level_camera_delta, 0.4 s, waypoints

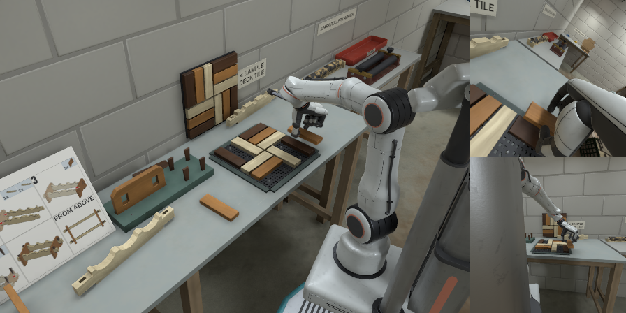R 270 873 1295, -2 100 3, 67 -1 74, 22, tips 24 35 156, 24 92 157, 9 64 89, -15 61 79, -32 60 72. Base. Camera 1787, 0 61 79, 100 1 0

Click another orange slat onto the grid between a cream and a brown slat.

R445511451499504502485t501514495i502486494m500500501r500500499l501499501 B500500500
